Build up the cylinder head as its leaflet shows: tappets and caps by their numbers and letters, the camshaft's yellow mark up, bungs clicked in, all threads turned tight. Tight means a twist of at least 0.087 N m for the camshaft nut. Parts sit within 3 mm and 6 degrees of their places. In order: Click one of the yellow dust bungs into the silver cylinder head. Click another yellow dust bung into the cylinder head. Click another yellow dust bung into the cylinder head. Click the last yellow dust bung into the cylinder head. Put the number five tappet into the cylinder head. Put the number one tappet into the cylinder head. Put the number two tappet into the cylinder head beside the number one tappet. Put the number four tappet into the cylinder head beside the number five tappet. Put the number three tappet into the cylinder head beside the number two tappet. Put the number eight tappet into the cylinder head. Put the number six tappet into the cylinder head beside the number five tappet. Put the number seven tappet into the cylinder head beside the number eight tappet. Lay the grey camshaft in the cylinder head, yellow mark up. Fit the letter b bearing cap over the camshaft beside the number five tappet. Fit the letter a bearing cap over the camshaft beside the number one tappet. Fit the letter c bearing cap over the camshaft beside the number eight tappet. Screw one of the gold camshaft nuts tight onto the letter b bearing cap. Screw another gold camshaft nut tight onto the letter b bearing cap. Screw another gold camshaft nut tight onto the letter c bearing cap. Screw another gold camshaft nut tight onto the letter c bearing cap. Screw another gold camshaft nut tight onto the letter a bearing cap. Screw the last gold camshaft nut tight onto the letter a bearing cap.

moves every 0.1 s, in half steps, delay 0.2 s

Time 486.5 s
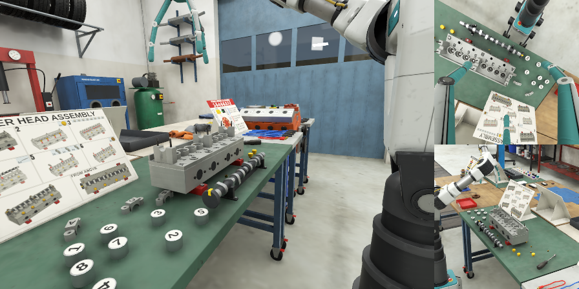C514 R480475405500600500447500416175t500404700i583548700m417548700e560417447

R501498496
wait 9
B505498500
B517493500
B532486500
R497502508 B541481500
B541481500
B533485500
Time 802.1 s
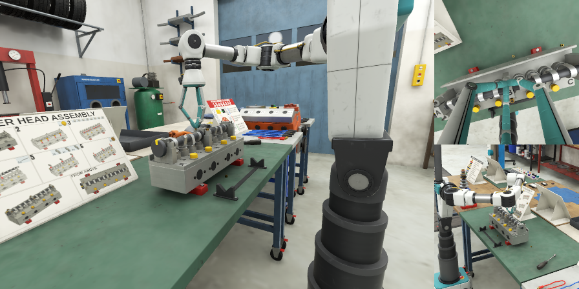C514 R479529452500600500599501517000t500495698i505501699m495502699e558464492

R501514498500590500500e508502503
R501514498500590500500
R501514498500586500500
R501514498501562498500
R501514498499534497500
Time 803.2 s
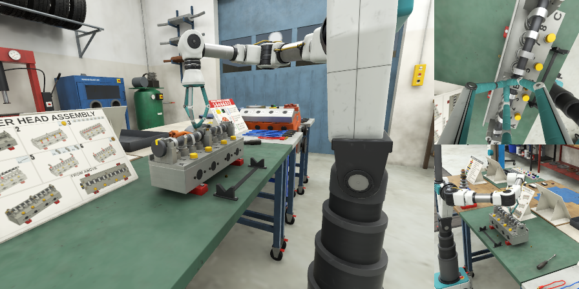C514 R479529451500600500573500432000t500495698i507501699m495503699e558462492

R501508498501500498500t500522489i467484482m531482482
R501498498t500503497i489497494m509495494
R501488498t500488502i506506500m493505500
R503478499t500487503i508508501m490506501
R504472498i508506502
R502480497t500496501
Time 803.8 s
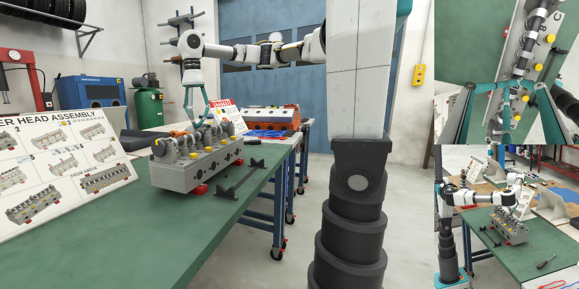C514 R479529452500600500574500432000t500494697i506502698m495503698e557462492

hold
hold
hold
hold
R502504497500476500500t500505500i495497500m505497500
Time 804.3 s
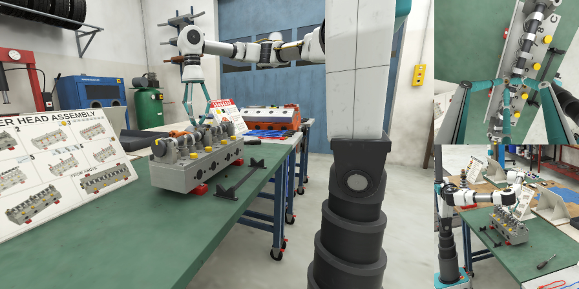C514 R479526452500600500573500432020t500484699i514508700m486508700e558461492

R501510498499456502500
R501516498499458502500t500505500i495497500m505497500
R501516498t500504499i495497498m505497498
R501516496500492500500t500512496i485492494m515491494
R501514496t500502500i497498499m504498499
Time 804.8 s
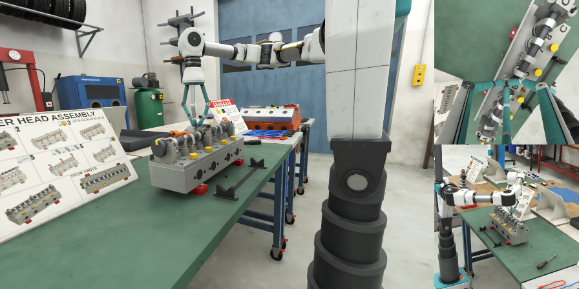C514 R479528452500600500585500448008t500489699i509505700m491505700e558462492

R501510496t500498502i503502502m497502502
hold
Rt500498501
Rt500499500m495503503
Rm494504503
R501508498t500504500i497499500m497502503
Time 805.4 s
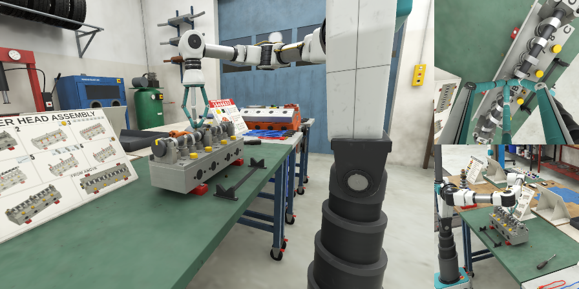C514 R479529452499600499586500449002t500490700i508504699m496502697e558463492

R501510498t500506500i495498500m500500502
R501514498t500502500
Rt500500499i500500499m501499502
R501516498
Rt500502499i498500499m498501501
Rt500509497i489495496m505497498
Rt500510497i487494496m506496498
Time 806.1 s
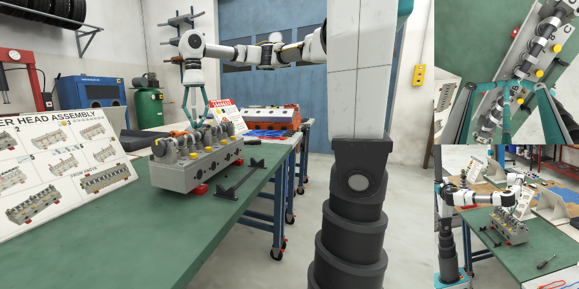C514 R479529451499600499586500449000t500492700i507503699m497502697e558463492

Rt500510497i487493496m508495498
Rt500510497i486492495m510494497
Rt500511496i485492494m511494496
Rt500512495i484491493m512493495
Rt500513495i482490493m514492495
Rt500514494i481490492m515491494
Rt500515494i480489491m516490493
Rt500516493i479488490m517490492
Rt500517493i477487489m519489492
Rt500518492i476486488m520488491
Rt500519492i475486488m521487490
Rt500520491i474485486m522487489
Rt500521491i472484486m523486489
Rt500522490i471484485m525485488
R501514498501504498500t500523490i470483484m526485487
R501514498501524498500t500524489i469482483m527484486
R501514498501548498500t500525488i467481482m528483485
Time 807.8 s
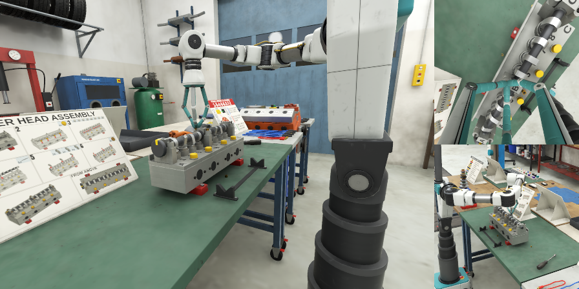C514 R479529451499600500586500449000t500495699i505503699m497502697e558463492

R501514498500566500500t500526488i466481481m529482484
R503514499500568500500t500527487i465480480m530482483
R503514499500550500500t500528486i463480479m531481482
Rt500529486i462480478m532480481
Rt500530485i460479477m533479480
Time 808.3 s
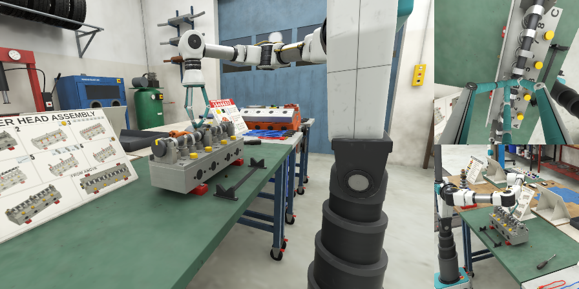C514 R479529451499600500566501425000t500495699i506502699m498503697e558463492

Rt500532485i459479476m535478479
Rt500532484i458478475m536478478
Rt500533483i457478473m537477477
hold
R501514498499508497500
R501514498499532497500e502502501
R503514499498558499500e502502501
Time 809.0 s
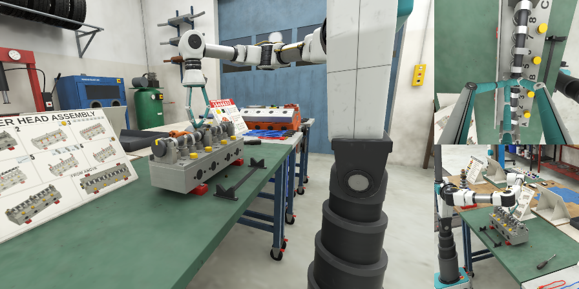C514 R479529451499600500557501418000t500495698i506501699m498503697e558463492

R503514499500578500500e509498504
R503514499500582500500e508502503
R503514499501562498500
hold
hold
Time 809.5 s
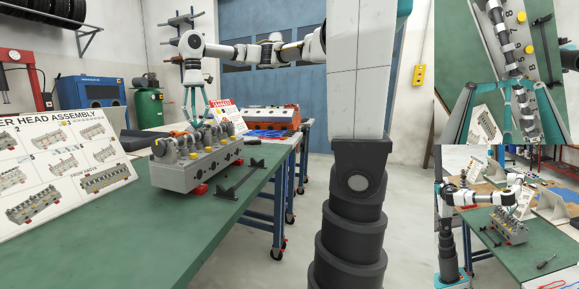C514 R479529452499600500517500401000t500495698i508499699m499505697e558462492

hold
hold
R504514498500530500500
R504514498500558500500
R504514498500582500500
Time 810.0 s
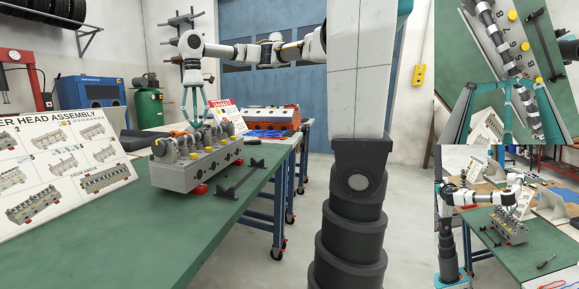C514 R479529452499600500507500400000t500495698i508499699m499505697e558462492

R504514498498582499500
R504514498499560497500
hold
Ri458492478m518480484
R495502478499502502500t500520491i473503488m507488493
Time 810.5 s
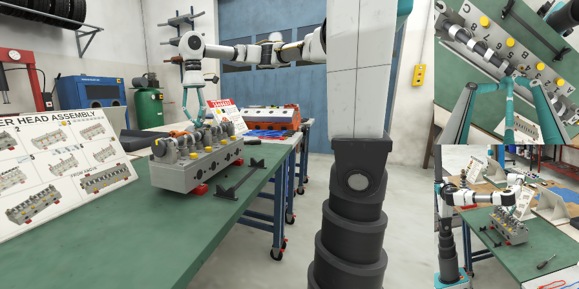C514 R480530454500600501459501409018t500504693i496480690m522495687e558462492

hold
hold
Rm506489492
R497498493500500500500t500520490m506489492
hold
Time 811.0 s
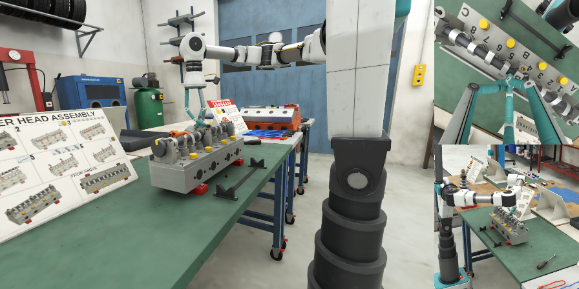C514 R480531454500600501457501410025t500506693i493477688m525493686e558462492

hold
hold
R496496488
Rt500513494i480507493m500492497
Rt500506499i488511499m492496503
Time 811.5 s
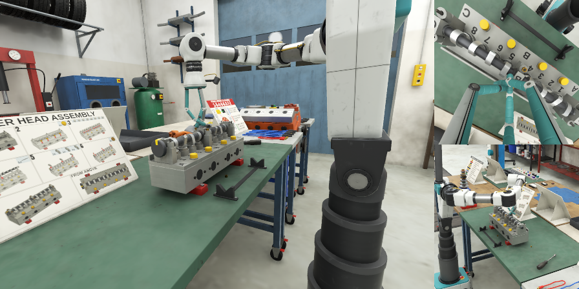C514 R480531455500600501457502410026t500508692i492477688m525494685e559462492

Rt500499502i498516504m483501507
Rt500492505i506521508m475506511
R494500487t500491504i506520507m476506510
R493504478497500501500i504519506
R490508475
Rt500499501i496513501m487499505
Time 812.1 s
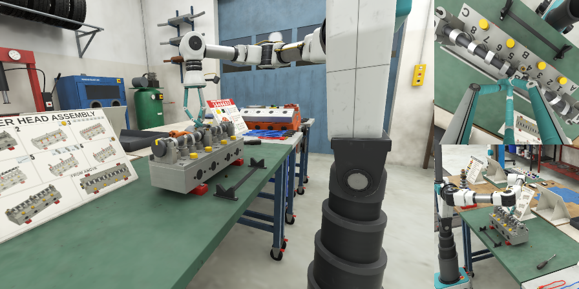C514 R480530454500600501457501410011t500504695i500484694m516500691e559462492

Rt500512495i480505493m502491497
R495510482t500525488i466497482m516483487
Rt500528486i463496479m519482484
Rt500522490i471500486m510487491
R493506478t500517493i480498490m503492496
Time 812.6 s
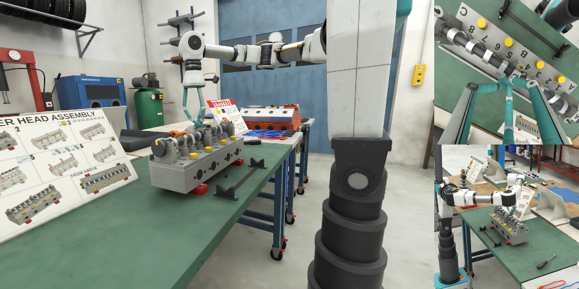C514 R480530453500600501456501410011t500501695i500482693m517498690e557462492

R492502476t500505498i493505498m490500503
R493496478t500490503i511516506m473510510
R494486480t500483504i521522508m466514511
R497478483i519522508m471512510
R498474492499500502500t500489503
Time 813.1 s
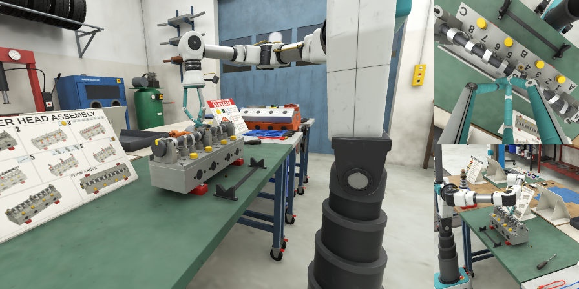C514 R479530452500600501456501410013t500499695i500478692m515496690e557462491

R503476499t500497501i500511501
R503484502
Ri496506500
hold
Ri499501500
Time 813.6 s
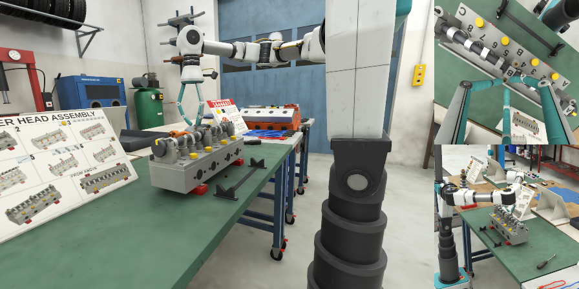C514 R478526450499600500457500410020t500484700i516506699m487508700e557461491

hold
R501490496t500496500i504502500m496502500
R501470496t500495500i505503500m495503500
R512452493500492500500
R540442486500474500500
R569446478500450500500
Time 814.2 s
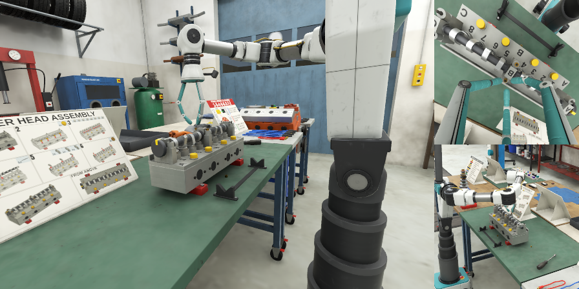C514 R479524451499600500457500410026t500480699i517510700m483510700e557460492

R584460474501430498500
R585474472501418498500
R582484473501416498500
R577486474501424498500
R567488477499442497500
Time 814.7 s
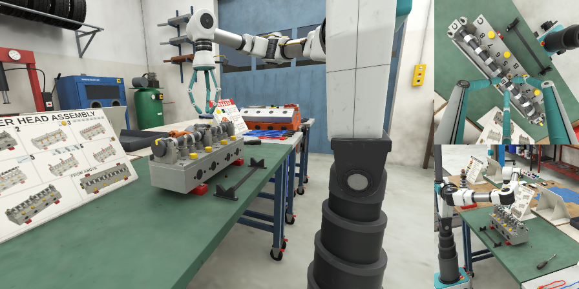C514 R491515447499600500492500400030t500479700i519511700m482511700e565457494

R551492481499462497500
R529496488499480497500
hold
hold
R499498497
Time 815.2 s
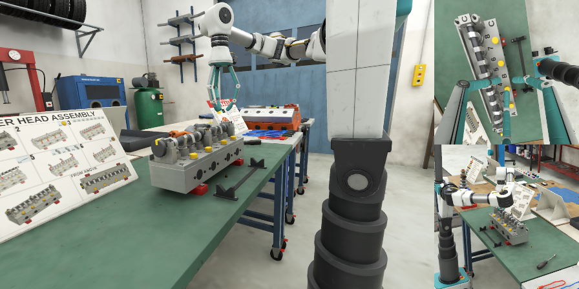C514 R504513443500600500532500405030t500479700i519511700m482511700e573458496

hold
hold
hold
B494497500
B481493500
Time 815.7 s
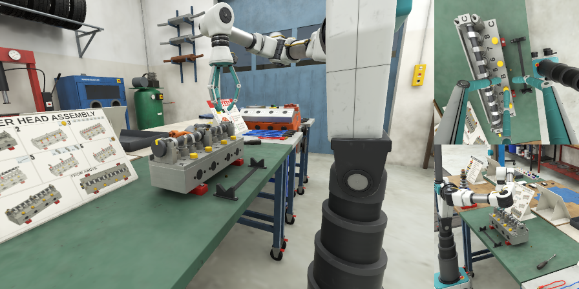C514 R505513443501600500533500406030t500479700i519511700m482511700e573458496

R505496496 B465488500
B454485500
B450483500
B452484500
B461487500
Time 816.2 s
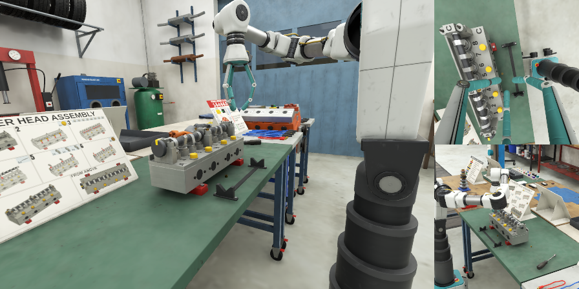C514 R517513440501600500533500405030t500479700i519511700m482511700e586458493

B475492500
hold
hold
hold
hold
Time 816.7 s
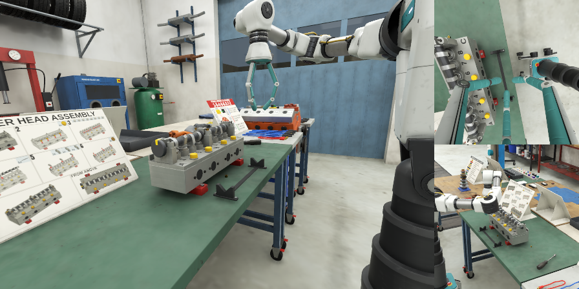C514 R535513436500600500533500405030t500479700i519511700m482511700e602458488

hold
hold
hold
hold
hold
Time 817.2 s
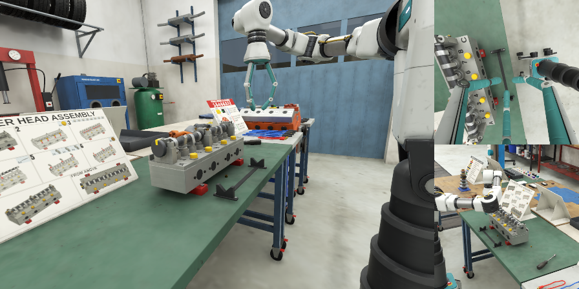C514 R534513436501600500533500405030t500479700i519511700m482511700e602458488

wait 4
Rt500505501i499500501m501499501
Rt500525503i499502507m499500507
Rt500557497i485496511m512492511
Rt500581480i481495510m516490510
Rt500568474i480494505
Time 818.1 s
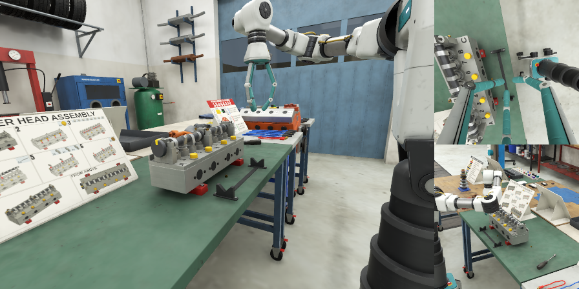C514 R534513436501600500533500405020t500495703i519513705m480511705e602458489

Ri488496501
Rt500511492i502503502m504497500
Rt500498501i490493497m513493496
Rt500484511i430453441m574459439
Rt500463520i422447343m578458341
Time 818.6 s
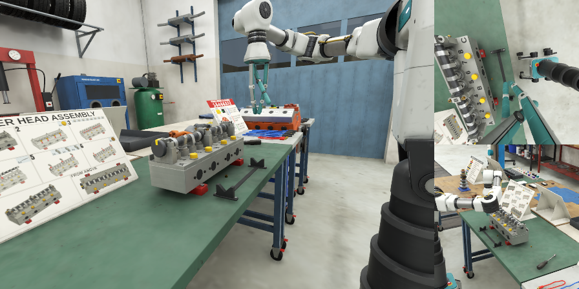C514 R534513436501600500533500405046t500574677i503510714m496500712e602458489

Rt500452520i488487300m512500306
Rt500454519i529517335m458533350
Rt500444525i536529385m455538407
Ri526527409m471524440
Rt500442530i524526413m481516449
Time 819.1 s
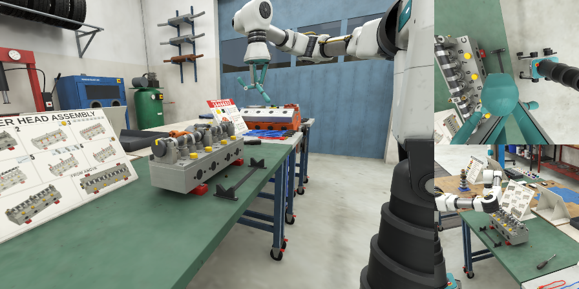C514 R534513436501600500533500405104t500572672i455466594m541475559e602458489

Ri521524419m482515452
R499506497502492501500t500439534i522524418m482515453
R497518498502480504500t500439534i522524419m480516451
R494536498506460506500i522523419m480516451
R491552499511440509500t500436536i523524421
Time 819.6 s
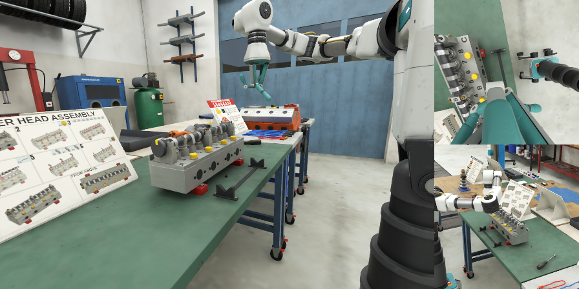C514 R534513436500600500535500406097t500576664i460468587m532481553e602458489

R489560498515422510500t500438536i521522421m482517453
R489560495518414509500t500434539m482518454
R489556495519410508500t500436539i520522424m482517454
R491554496522408507500t500430543i523522424m481517454e511514502
R492552497523408505500t500438540i521521424
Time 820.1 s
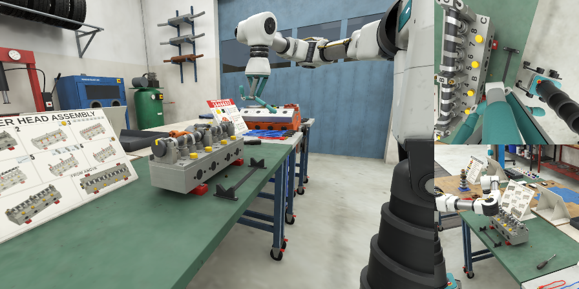C514 R531525436492599507575510434098t500579657i461468586m532482553e603463489

R492550497526408505500t500436541
R492548497527410503500t500432542i516520425
R492546497528410501500t500441538i522521424m480518453
R493544496532412499500t500437539i521521424
R493544496533412497500t500439539i516519424
